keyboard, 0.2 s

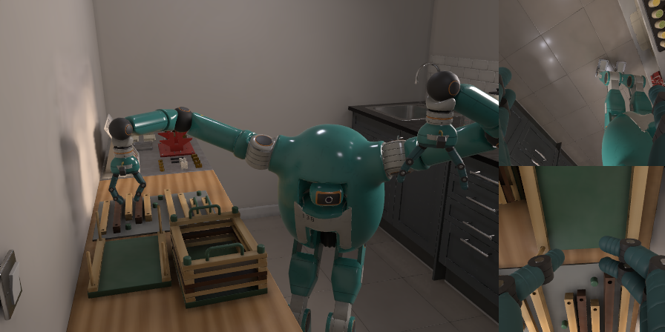R -412 542 1355, 0 100 0, -97 0 -22, 33, tips 0 -26 146, 12 24 147, -12 24 147. L 453 383 1041, 0 100 0, -95 0 32, 126, tips 0 75 145, 12 -74 147, -12 -74 147. Base. Camera 1552, -1 31 95, 100 2 0

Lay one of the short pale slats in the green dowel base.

R> x1 B 1 -1 -3.6
